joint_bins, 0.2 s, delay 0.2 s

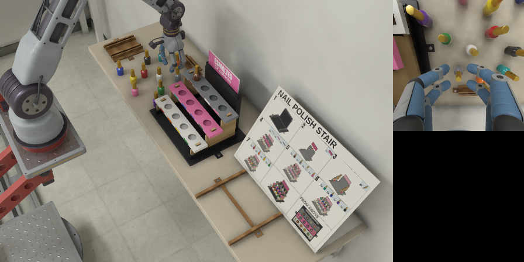R joints -6 34 105 0 41 -84, 803 53 94, 0 0 -100, 2 100 0, 31, tips 18 -24 146, 18 24 147, -18 24 146, -18 -24 146. Torso joints 453. Base. Camera 186 -1072 1215, 35 54 -77, 84 -54 1

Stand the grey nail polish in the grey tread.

128 131 128 128 125 128 55 128 130 128 128 125 128 128 126 128 128 130 128 128 128 128 128
